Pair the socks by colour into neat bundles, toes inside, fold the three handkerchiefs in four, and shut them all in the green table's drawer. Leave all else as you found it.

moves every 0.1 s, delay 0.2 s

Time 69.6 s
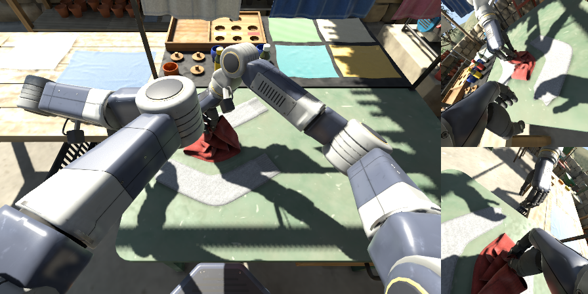C555 R488628356518598498402518510000t514538624i522552626m504554624r487547621l473549609e564588312 L435628345500600500414500450042t515482624i521425625m504425625r488424622l472422609e480564311 E500555

R487512499500504497500
R488512499500504497500
R489511499500504498500
R491510499500503498500
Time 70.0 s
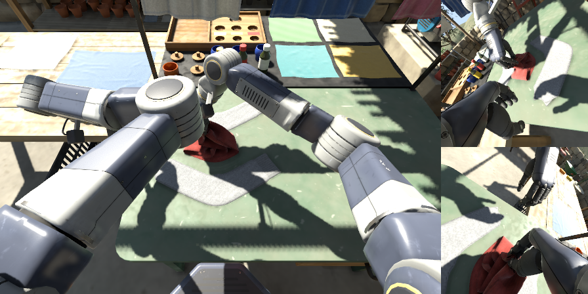C555 R482633356523597496404523516000t514538624i522551626m504554624r487547621l473549609e558588313 L435627345500600500414500450042t515482624i521425625m504425625r488424622l472422609e480564311 E500555

R494509499500503498500
R496504499
hold
hold
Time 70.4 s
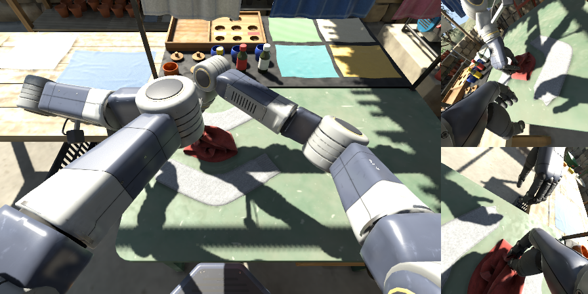C555 R479636356526597495406526520000t514538624i522551626m504554624r487547621l473549609e555588313 L435627345500600500414501450042t515482624i521425625m504425625r488424622l472422609e480564311 E500555

hold
hold
R498500497500499499500
R495501495499499498500
R493501494499499497500
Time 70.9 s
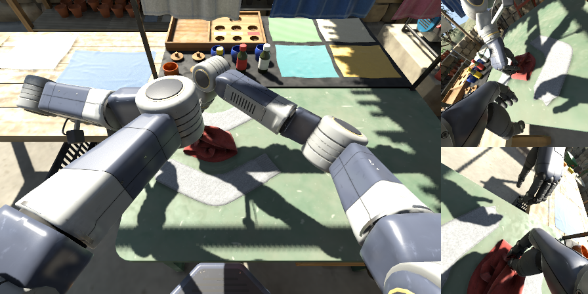C555 R479636356525597495406526520000t514538624i522551626m504554624r487547621l473549609e554588313 L435627345500600500414500450042t515482624i521425625m504425625r488424622l472422609e480564311 E500555

R492501494499499496500
R492502494500499496500
R492503494500498496500
R492504495499498496500
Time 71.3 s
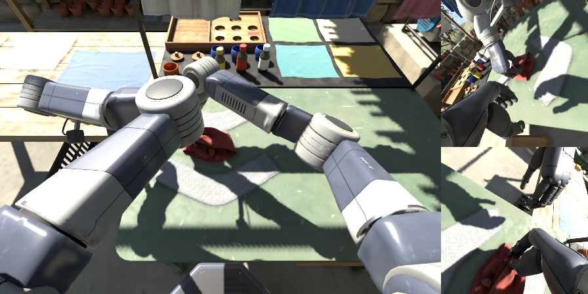C555 R475637354531595494407532518000t514538624i522551626m504554624r487547621l473549609e549586314 L435627345500600500414500450042t515482624i521425625m504425625r488424622l472422609e480564311 E500555

R492505496499498496500
R494505496500498496500
R495505496500498497500
R496505497500499497500
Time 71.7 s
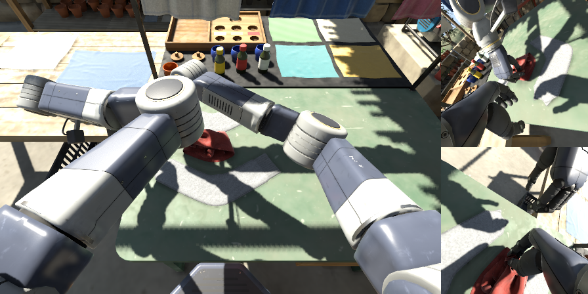C555 R472640352537593494409538514000t514539624i522551626m504554624r487547621l473549609e543585314 L435627345500600500414500450042t515482624i521425625m504425625r488424622l472422609e480564311 E500555

R497505498500499498500
R499503499500499499500
hold
hold
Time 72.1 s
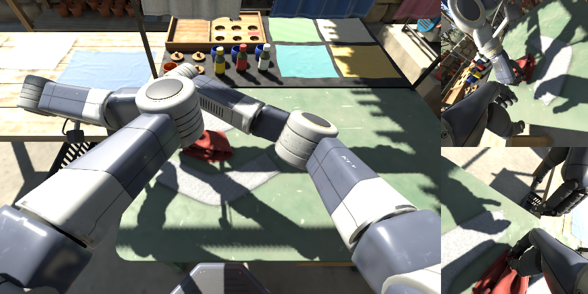C555 R471642352540591494410541512000t514539624i522551626m504554624r487547621l473549609e539585313 L435627345500600500414501450042t515482624i521425625m504425625r488424622l472422609e480564311 E500555

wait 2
R500500497
R499501495
R499502494
R500503494
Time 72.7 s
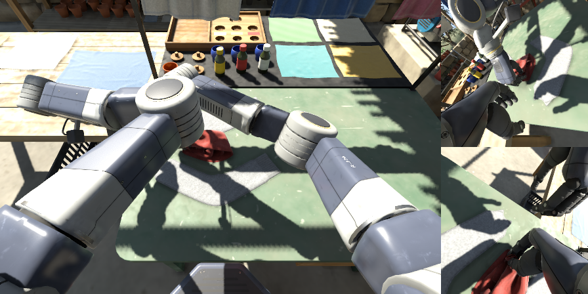C555 R471642351540591495410541512000t514539624i522551626m504554624r487547621l473549609e540585313 L435627345500600500414501450042t515482624i521425625m504425625r488424622l472422609e480564311 E500555

hold
hold
hold
hold
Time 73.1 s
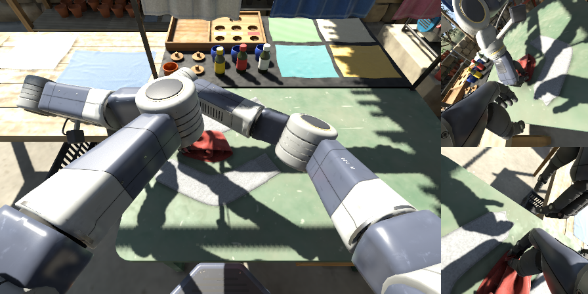C555 R470643350541591495410541512000t514539624i522551626m504554624r487547621l473549609e540586313 L435627345500600500414501450042t515482624i521425625m504425625r488424622l472422609e480564311 E500555

R499499499t505534482m501492496r500501500
Rt504524489i498487494m500498498r499506501l498505501
R498498499t502503498i499504499m500508500r499513501l498514501
R498498499t501487501i499515500m500513501r500518501l500520500
R498499498t501484501i499517500m500514501r500520501
R498499498t500483501i498516499r501512499
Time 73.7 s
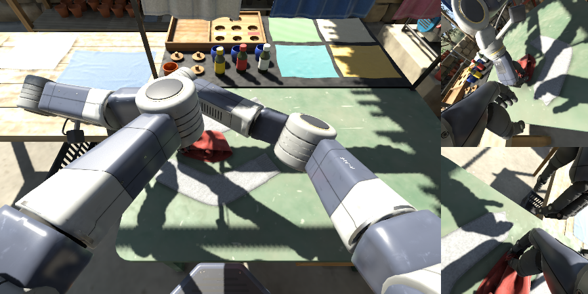C555 R469643350540591495410541513002t515539623i523555626m504559624r487555622l471558610e539585313 L435627345500600500414501450042t515482624i521425625m504425625r488424622l472422609e480564311 E500555

Rt500493500i499507499m500504500l501505499
R499499499t500499500i499501500
Rt500501500
hold
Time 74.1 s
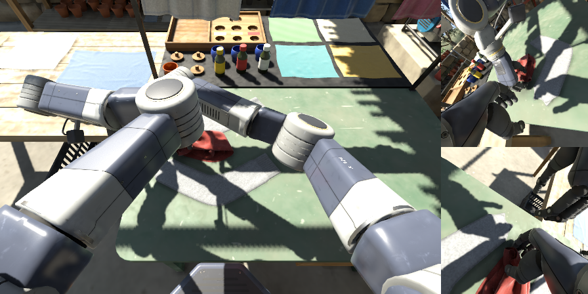C555 R469642350540591495410541512032t515523625i521571625m504570625r488570621l473571609e538585313 L435627345500600500414501450042t515482624i521425625m504425625r488424622l472422609e480564311 E500555

hold
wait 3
R497490499
R494481499e494488503
R493478499e493485504
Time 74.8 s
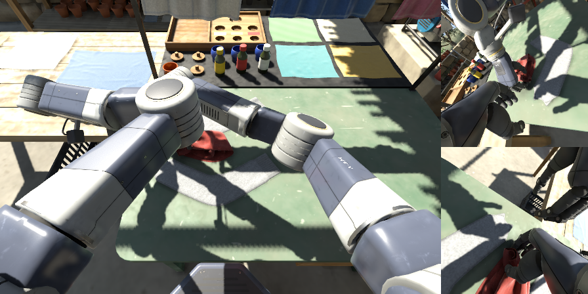C555 R468642350541591494410541512031t515524625i521569626m504570625r488570621l473572609e537584313 L435627345500600500414501450042t515482624i521425625m504425625r488424622l472422609e480564311 E500555

R495479499
R500482500500501501500
R506486501500503501500
R514488504501505502500
